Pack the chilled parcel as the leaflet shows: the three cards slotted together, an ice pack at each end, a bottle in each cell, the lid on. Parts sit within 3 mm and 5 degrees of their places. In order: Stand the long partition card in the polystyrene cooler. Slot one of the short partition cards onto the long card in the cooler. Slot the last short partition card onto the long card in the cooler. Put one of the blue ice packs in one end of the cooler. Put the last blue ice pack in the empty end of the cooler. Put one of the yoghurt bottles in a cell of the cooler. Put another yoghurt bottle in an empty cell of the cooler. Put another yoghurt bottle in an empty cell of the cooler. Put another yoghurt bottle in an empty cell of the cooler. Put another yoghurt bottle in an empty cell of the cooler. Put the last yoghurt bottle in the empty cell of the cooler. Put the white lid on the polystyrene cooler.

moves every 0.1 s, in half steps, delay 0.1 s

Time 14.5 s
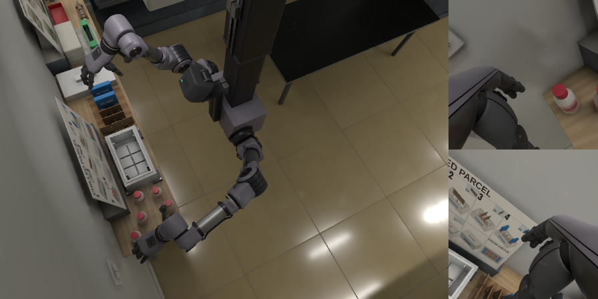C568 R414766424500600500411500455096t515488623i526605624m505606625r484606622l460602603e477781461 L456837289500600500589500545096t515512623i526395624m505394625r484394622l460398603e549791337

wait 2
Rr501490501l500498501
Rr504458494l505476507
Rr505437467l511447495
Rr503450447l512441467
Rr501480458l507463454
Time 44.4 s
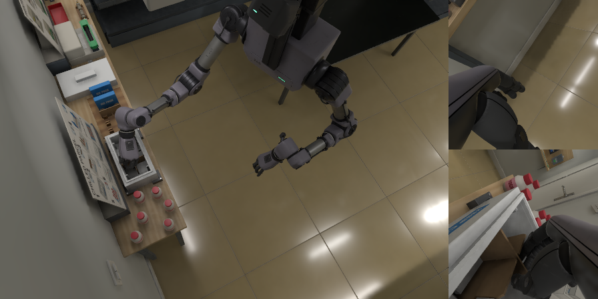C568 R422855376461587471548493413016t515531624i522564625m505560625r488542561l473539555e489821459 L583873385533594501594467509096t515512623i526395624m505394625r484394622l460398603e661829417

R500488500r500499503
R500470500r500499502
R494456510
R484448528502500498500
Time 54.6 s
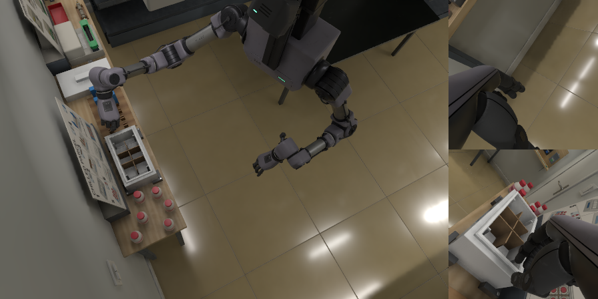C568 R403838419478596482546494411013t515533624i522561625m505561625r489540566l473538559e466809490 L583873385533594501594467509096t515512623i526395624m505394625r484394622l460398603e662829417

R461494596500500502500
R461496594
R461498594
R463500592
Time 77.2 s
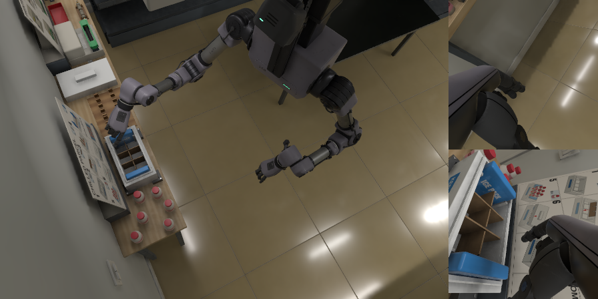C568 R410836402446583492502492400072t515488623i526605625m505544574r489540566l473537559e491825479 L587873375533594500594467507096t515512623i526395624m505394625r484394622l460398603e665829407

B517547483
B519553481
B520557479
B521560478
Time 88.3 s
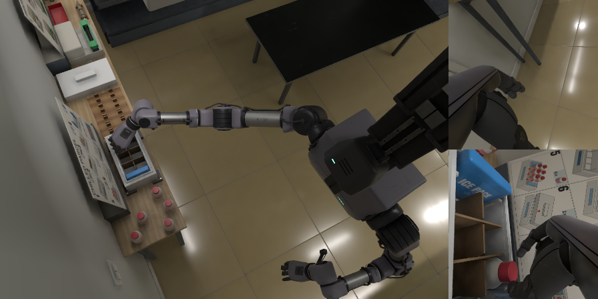C568 R413841391446583509468490406022t515520624i523572625m505544573r489540566l473538559e524798405 L609873266531594490592467479096t515512623i526395624m505394625r484394622l460398603e694829272

R561490434500496498500
R564498429
R568502426500498498500
R566502426500496498500
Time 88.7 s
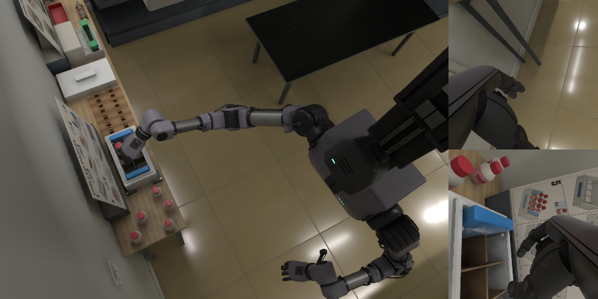C568 R428839375446584509470491405022t515520624i523572625m505544574r489540566l473538559e537811411 L609873266532594490592467479096t515512623i526395624m505394625r484394622l460398603e694829272

R566502426
R566502428500498498500
R566506428500498498500
R564508429500496498500
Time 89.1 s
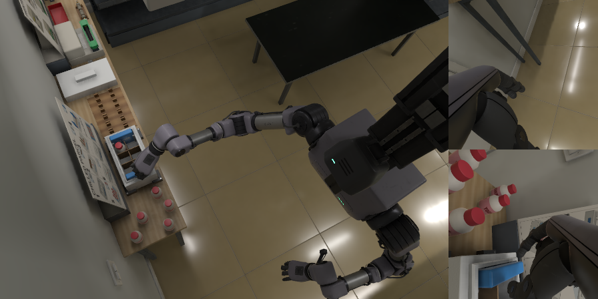C568 R441839361447584508471491405022t515520624i523572625m505544574r489540566l473538559e543818409 L609873266532594490592467479096t515512623i526395624m505394625r484394622l460398603e694829272

R557510434
R549512442500498498500
R536518459
R522522477
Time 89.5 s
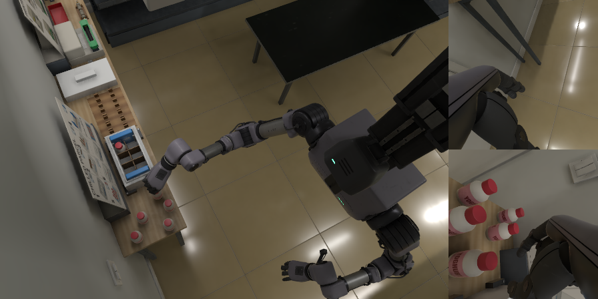C568 R453842347448585507473491404022t515520624i523572625m505544574r489540566l473538559e551826400 L609873266532594490592467479096t515512623i526395624m505394625r484394622l460398603e694829272

R509514492
hold
hold
hold
R498522500500498500500
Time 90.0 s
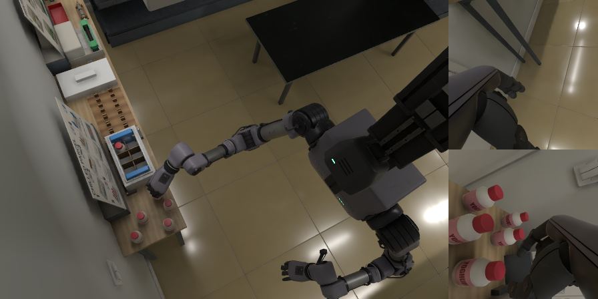C568 R455844345448585507473491404022t515520624i523572625m505544574r489540566l473538559e554828397 L609873266531594490592467479096t515512623i526395624m505394625r484394622l460398603e694829272

R496542499
R498548498
R500542500
R500524502
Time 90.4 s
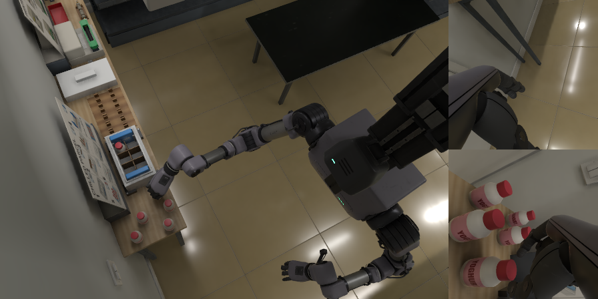C568 R454851345448585506474491404022t515520624i523572625m505544574r489540566l473538559e556829396 L609873266531594490592467479096t515512623i526395624m505394625r484394622l460398603e694829272

R500506500
hold
hold
R500500500t500501500i500499500
Rt500504500i500496500
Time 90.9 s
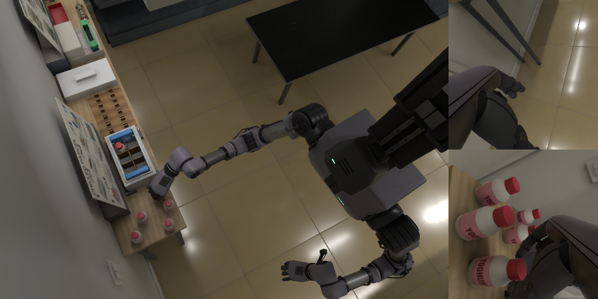C568 R454855345448585506474491404022t515520624i523572625m505544574r489540566l473538559e557830396 L609873266531594490592467479096t515512623i526395624m505394625r484394622l460398603e694829272

hold
Rt500504500i500496500
Rt500503500i500496500
Rt500503500i500496500
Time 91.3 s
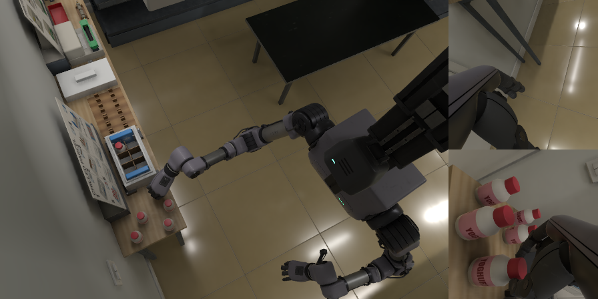C568 R454855345448585506474491404016t515524624i522568625m505544574r489540566l473538559e557830396 L609873266531594490592467479096t515512623i526395624m505394625r484394622l460398603e694829272

Rt500498500i500498500
Rt500503499i500497499
Rt501509498i500493498m500500497r500500497l500500498
Rt501513497i499491497
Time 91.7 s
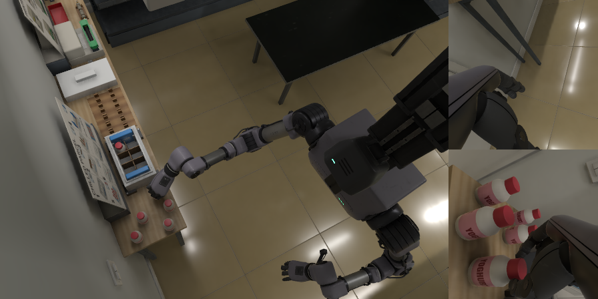C568 R454855345448585506474491404015t515525624i522565625m505544573r489540565l473538559e557830396 L609873266531594490592467479096t515512623i526395624m505394625r484394622l460398603e694829272

R500496500t501511498m500500497r500500497l500500497
R498478502t501511498i499490497m500500497r500500497
R493456506m500500497l500500498
R486434511m500500497r500500497l500500498
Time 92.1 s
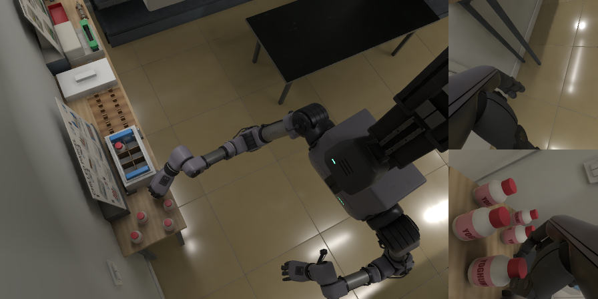C568 R454850346448585506474491404013t514526624i522565625m505544569r489540561l473538556e555829397 L610873266531594490592467479096t515512623i526395624m505394625r484394622l460398603e694829272

R481416518m500500497r500500497l500500498
R478408523500500498500
R473406526t502510498m500500497r500501497l500501498
R461414535500502500500
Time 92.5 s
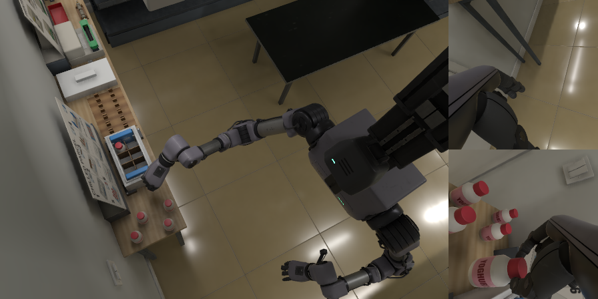C568 R450833350448585506474491404013t514526624i522565625m505544566r489540558l473538554e548824401 L609873266531594490592467479096t515512623i526395624m505394625r484394622l460398603e694829272

R451428547
R441456558500502500500m500501498r500501499l500501499
R430480566500504500500
R425500571
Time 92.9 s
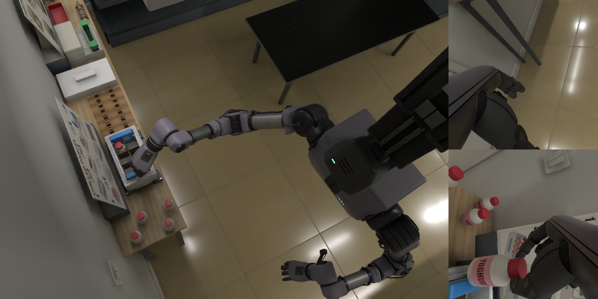C568 R438820361448585507472491404014t514526624i522565625m505544563r488542556l472539552e538813408 L609873266531594490592467479096t515512623i526395624m505394625r484394622l460398603e694829272

R427512571500504500500
R432520566
R440524556500502502500
R459528539500502502500
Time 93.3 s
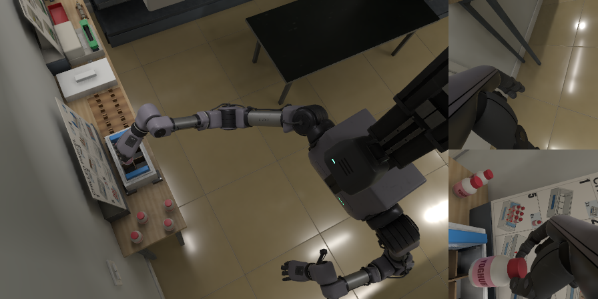C568 R422824377449585508470491405014t514526624i522565625m505545563r488542556l472539552e529802408 L609873266531594490592467479096t515512623i526395624m505394625r484394622l460398603e694829272

R475528526
R490516510
hold
R500500498
